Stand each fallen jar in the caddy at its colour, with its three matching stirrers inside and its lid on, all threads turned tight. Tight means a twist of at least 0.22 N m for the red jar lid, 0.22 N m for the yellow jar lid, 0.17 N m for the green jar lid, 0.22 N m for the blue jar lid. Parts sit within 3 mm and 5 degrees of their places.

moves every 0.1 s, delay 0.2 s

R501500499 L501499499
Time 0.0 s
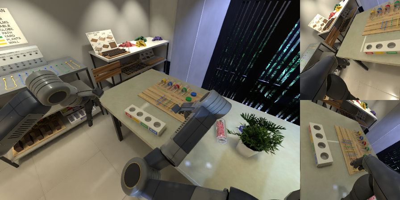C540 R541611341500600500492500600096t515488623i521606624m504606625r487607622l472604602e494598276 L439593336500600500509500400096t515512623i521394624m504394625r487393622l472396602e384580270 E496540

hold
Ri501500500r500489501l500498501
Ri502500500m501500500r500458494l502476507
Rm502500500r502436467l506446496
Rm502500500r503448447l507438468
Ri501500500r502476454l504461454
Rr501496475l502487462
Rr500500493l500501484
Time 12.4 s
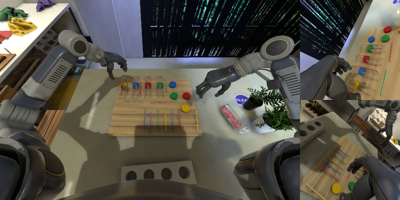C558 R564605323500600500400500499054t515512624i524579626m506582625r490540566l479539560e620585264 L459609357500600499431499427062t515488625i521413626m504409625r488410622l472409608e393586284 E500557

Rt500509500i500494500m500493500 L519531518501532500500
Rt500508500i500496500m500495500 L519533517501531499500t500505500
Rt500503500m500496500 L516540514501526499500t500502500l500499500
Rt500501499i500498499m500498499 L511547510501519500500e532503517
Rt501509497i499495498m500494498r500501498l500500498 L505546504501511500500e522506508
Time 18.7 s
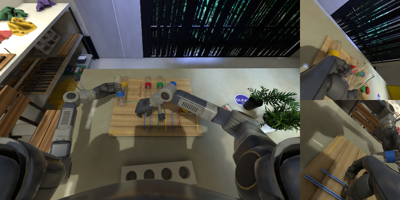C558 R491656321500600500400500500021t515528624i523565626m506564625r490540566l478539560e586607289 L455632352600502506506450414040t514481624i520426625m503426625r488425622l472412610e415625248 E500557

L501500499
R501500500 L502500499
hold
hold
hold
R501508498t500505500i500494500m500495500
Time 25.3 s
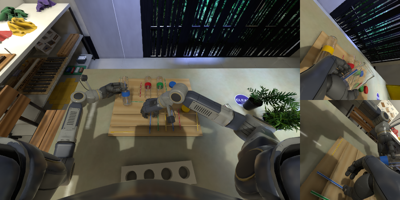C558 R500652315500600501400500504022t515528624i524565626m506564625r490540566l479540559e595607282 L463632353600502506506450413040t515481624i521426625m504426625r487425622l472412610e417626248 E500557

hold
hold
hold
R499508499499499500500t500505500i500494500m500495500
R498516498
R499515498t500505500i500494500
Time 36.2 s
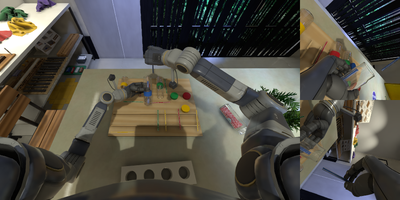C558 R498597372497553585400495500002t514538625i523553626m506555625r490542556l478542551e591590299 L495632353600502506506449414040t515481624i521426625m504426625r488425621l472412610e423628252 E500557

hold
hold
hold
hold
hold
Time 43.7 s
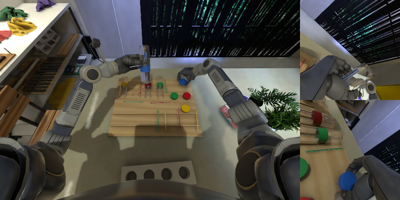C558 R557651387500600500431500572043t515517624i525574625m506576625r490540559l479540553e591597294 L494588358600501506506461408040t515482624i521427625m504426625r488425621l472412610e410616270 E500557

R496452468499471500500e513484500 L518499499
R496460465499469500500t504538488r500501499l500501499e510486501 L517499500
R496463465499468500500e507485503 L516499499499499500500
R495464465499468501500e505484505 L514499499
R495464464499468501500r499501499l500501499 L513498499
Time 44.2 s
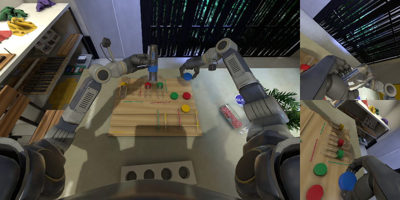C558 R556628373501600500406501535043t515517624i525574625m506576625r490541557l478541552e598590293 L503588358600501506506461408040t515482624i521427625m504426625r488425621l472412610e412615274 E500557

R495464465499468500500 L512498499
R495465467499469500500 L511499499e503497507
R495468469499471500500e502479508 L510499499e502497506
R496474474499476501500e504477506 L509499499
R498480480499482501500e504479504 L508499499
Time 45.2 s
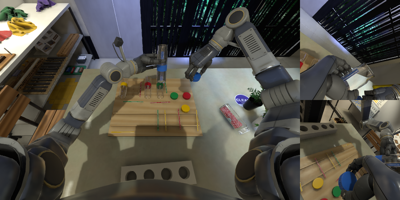C558 R553602348500600500410500456043t515517624i525574625m506576625r490542556l478542551e603574297 L513587358600502507507460408040t515482624i521427625m504426625r488425621l472412610e416614279 E500557

L500500498
R499500498
hold
hold
R499499499
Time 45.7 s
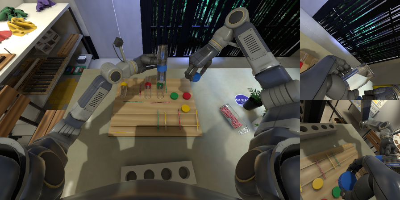C558 R553602348500600500410500456043t517517624i524575625m506576625r490543556l478542551e603574297 L513587358600502507507460408040t515482624i521427625m504426625r488425621l472412610e416614279 E500557

hold
hold
Rt502538488 B498499500
B491498500
B482496500
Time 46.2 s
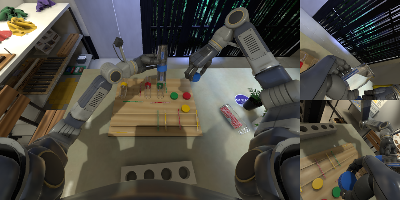C558 R553602348500600500410500456043t517517624i524575625m506576625r490543556l478542551e603574297 L513587358600501507507460408040t515482624i521427625m504426625r488425621l472412610e416614279 E500557

B473494500
B464491500
B456489500
B449488499
B444487499
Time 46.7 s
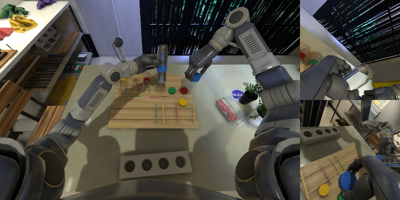C558 R553602347500600500410500456043t517517624i524575625m506576625r490543556l478542551e603574296 L513587357600501507507460408040t515482624i521427625m504426625r488425621l472412610e416614278 E500557

Rt501538487i498480495 B440485500
B437485500
B435485499
B435484499
B436484500
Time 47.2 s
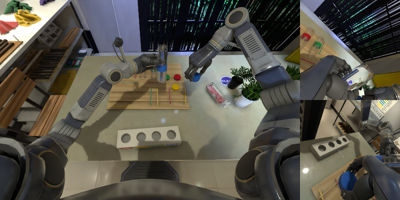C558 R553602348500600500410500456043t515518624i524575625m506577625r490543556l478542551e603574297 L513587358600502507507460408040t515482624i521427625m504426625r488425621l472412610e416614279 E500557

B438485500
B442486499
B447487499
B453489500
B460491500
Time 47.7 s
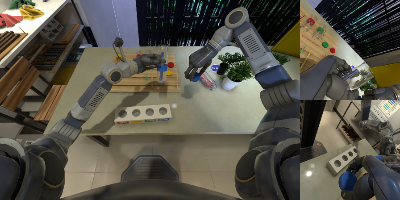C557 R553602348500600500410500456043t515518624i524575625m506577625r490543556l478542551e602574298 L513587359600502507507461408040t515482624i521427625m504426625r488425621l472412610e416614280 E500557

B469493500
B478495500
B487497500
hold
hold
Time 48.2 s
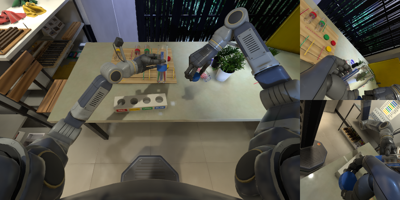C557 R553602349500600500410500456043t515518624i524575625m506577625r490543556l478542551e602574298 L513587359600502507507461408040t515482624i521427625m504426625r488425621l472412610e416614281 E500557

L498519499 B500500500
L499537497
L499546495e504516475
L499550495e503513477
Rt504538488 L499550498500499500500e503510481
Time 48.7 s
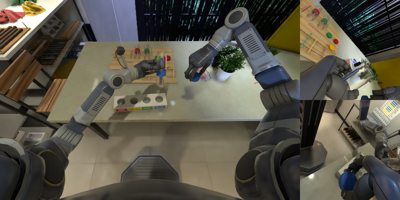C558 R553602348500600500410500456043t515518624i524575625m506577625r490543556l478542551e603574297 L513601358600501507507460408040t515482624i521427625m504426625r488425621l472412610e418619272 E500557

L499544500
L499536500
L499527499
L499514498
L499504498
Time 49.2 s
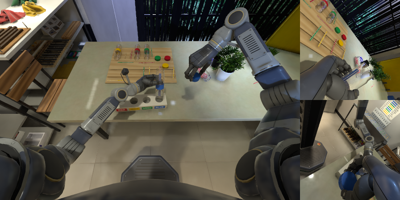C558 R553602348500600500410500456043t515518624i524575625m506577625r490543556l478542551e602574297 L512624358600501507507460408040t515482624i521427625m504426625r488425621l472412610e420623264 E500557

hold
hold
L500499499
hold
L500498499
hold
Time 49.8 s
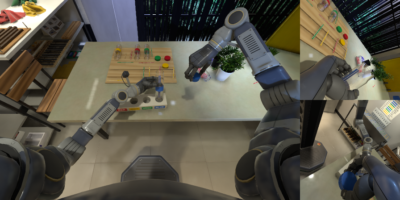C558 R553602348500600500410500456043t515518624i524575625m506577625r490543556l478542551e602574297 L512625358600501507507460408040t515482624i521427625m504426625r488425621l472412610e420624264 E500557

hold
L500499498
hold
hold
R491500501499496502500e494495507 L500508499500500499500
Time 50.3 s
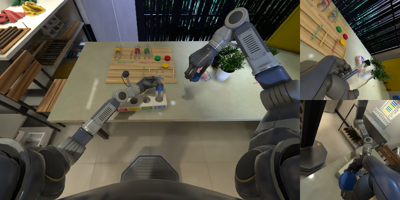C558 R553602348500600500410500456043t515518624i524575625m506577625r490543556l478542551e602574297 L513625357600501507507460408040t515482624i521427625m504426625r488425621l472412610e420624264 E500557

R482501502497492504500e489490513 L500515500
R476502504496490505500e483488518 L500513501501500500500
R475501505497489506500e480489519 L499506503503500500500
R476501504497489506500e478493517 L499503500507500500500
R478501503497490505500 L499502495510500501500
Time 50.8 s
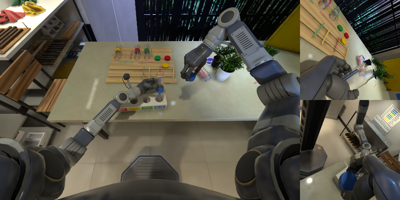C558 R545603349494600495417492445043t515518624i524575625m506577625r490543556l478542551e596569303 L513629358600501507507461408040t515482624i521427625m504426625r488425621l472412610e422624263 E500557

R480501502497491504500 L500502490515499501500
R482501502497492504500 L500502485519499501500
R485501502498493504500 L501505480522500502500
R488501501499495503500 L501506479522500502500
R493500500 L501505486514500501500
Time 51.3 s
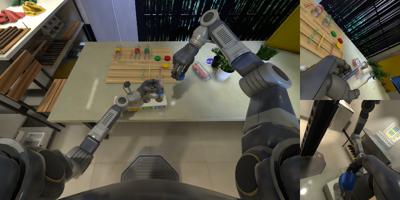C558 R534604351487598487429481432043t515518624i524575625m506577625r490543556l478542551e584569310 L513631354600500508508486401040t517482624i521427625m504427625r488427621l472412610e434631250 E500557

R498500499500499500500
hold
R499499499 L499499499
R497500499499500501500t505538487 L499500499
R484504500496500504500e486499506 L499504498
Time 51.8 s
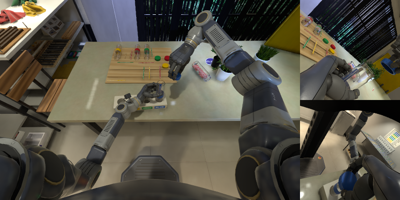C558 R531604352486598485432480430043t515518624i524575625m506577625r490543556l478542551e582569311 L514633349600500508508503400040t517482624i521427625m504427625r488427621l472412610e439632246 E500557

R471509502493500507500e474500510 L499510498
R469515503492500508500e468503510 L499512498
R474519501493500507500e471505507 L499509498500500501500
R484521499e480506505 L500504498t499463488m500510497
R494521498499500501500 L500501498
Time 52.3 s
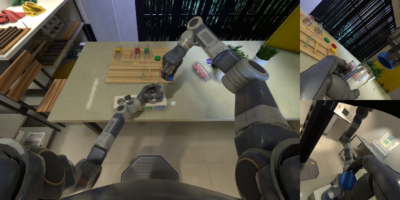C558 R520609352476594475435465433043t517517624i524575625m506576625r490543556l478542551e570570315 L513637349600501508508503400040t517482624i521427625m504427625r488427621l472412610e439632246 E500557

R500517498
R501512499
R499507498t502538488
R497502497
R496499495
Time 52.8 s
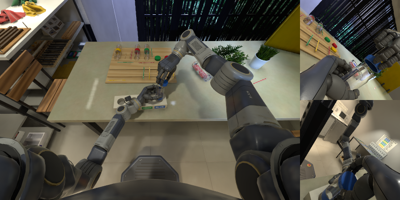C558 R517619352474593473435462434043t517517624i524575625m506576625r490543556l478542551e566574315 L513638349600501508508503400040t516482624i521427625m504427625r488426621l472412610e439632246 E500557

R495499493
R494499492
R494499492501500500500
R494500493505501496500
R494501494509500491500
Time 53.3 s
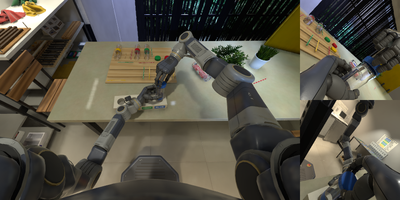C558 R514619350474593473435463433043t516517624i524574625m506576625r490543556l478542551e570575314 L513638349600501508508503400040t516482624i521427625m504427625r488426621l472412610e439632246 E500557

R495502494511500489500
R495502494512500489500e512489499
R496503495511500489500
R496503496510500490500
R498503498506500494500
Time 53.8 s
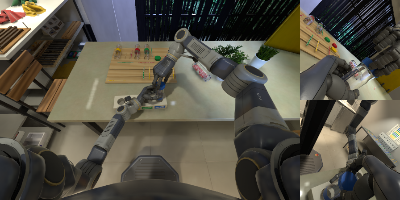C558 R513620348491599492431488429043t516516624i524574625m506575625r490543556l478542551e577571313 L513638349600501508508503400040t516482624i521427625m504427625r488426621l472412610e439632246 E500557

R500502499503500497500
hold
hold
R500501499500522500500t501536489i498483496m500483495
R499501499500544500500t501532491i498485497m500485496e541507479
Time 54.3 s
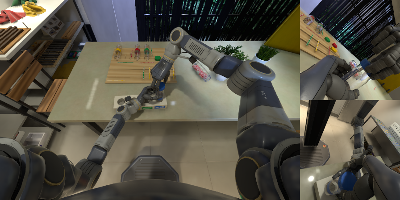C558 R513621348500600500430500429043t516517624i524574625m506576625r490543556l478542551e578570313 L513638349600501508508503400040t516482624i521427625m504427625r488426621l472412610e439632246 E500557

R501501499500553501500t501528492i498487497m500486496 Lt498463488m501510497
R501501499500553501500t502526494i498488498m500487497e540500474
R499501499500548501500t502524495i498489498m500488497e532488479
R498500499500543500500t502523495m500489497e522463488
R499501499500539500500t503522496i498490498e509442496
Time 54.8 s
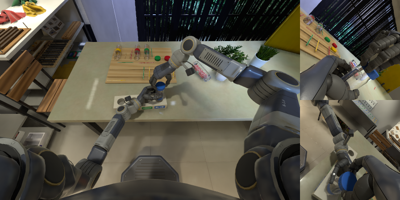C557 R513621348500600500400500502044t514516624i524574625m506576625r490543556l478542551e599569301 L513638349600501508508503400040t516482624i521427625m505427625r488426621l472412610e439632246 E500557

R500501499500533500500e500444499
R500501499500529500500t504521496m500490497
R500501499500528500500e485458504
R500501499500528500500i499491498
R500501498500528500500m500490498e483482507
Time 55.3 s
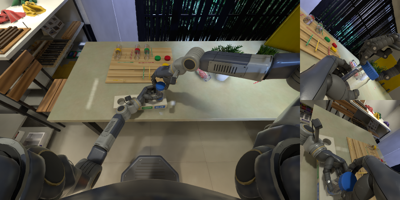C558 R513621349500600500422500562044t514516624i524574625m506576625r490543556l478542551e599542301 L513638349600501507507503400040t516482624i521427625m505427625r488426621l472412610e439632246 E500557

R499501499499528500500
R499501499499530500500
R499501499500538499500e478508517
R499501499500547499500e466507522
R499501500500552500500e457509524
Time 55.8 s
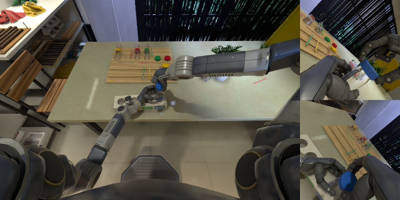C558 R512622349499600500466500594044t514517624i525575625m506577625r490543556l478542551e590539306 L513638349600501507507503400040t515482624i522427625m505427625r488426621l472412610e439632246 E500557

R499501500500554499500t504519497i498490499
R499501499499554499500e451515520
R500501498499552499500
R499500497499535499500e470512509
R499500497499514499500
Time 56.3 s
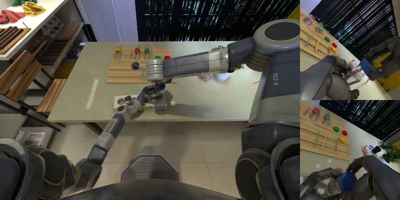C558 R513622349499600501551500586044t515517624i524575625m506577625r490543556l478542551e572543315 L513638349600501507507503400040t516482624i521427625m505427625r488426621l472412610e439632246 E500557

R500501497499503500500
hold
Rt502516497i498490498m500490498
Rt501507499i499496499m500496499
R501501498499498500500t500499500i500501500m500501500
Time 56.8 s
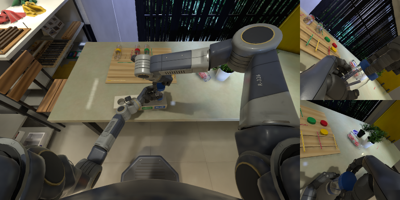C558 R513622349500600501575499566044t516517624i524575626m506577625r490543556l478542551e564546317 L513638349600501507507503400040t515482624i521427625m505427625r488426621l472412610e439632246 E500557

R501501498499496500500t500498500i500502500m500502500
R501500498499493500500t500497500i500503500m500503500
R500500498499478500500t499496500i500504500m500504500e516493495
R500500499500460500500t499494500i500507500m500506500r500499504l500498503
R501499499500451500500t499496500i499506500m500504500l500499503e542486484
